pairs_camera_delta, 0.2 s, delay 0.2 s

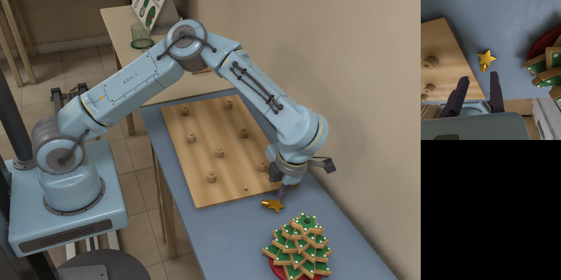R 168 121 867, -8 74 67, 31 66 -68, 40. Camera 719, 0 -77 -64

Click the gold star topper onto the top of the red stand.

position x=-5 y=+10 z=+2 rotation rx=-2.7 ry=+11.0 rz=+12.3
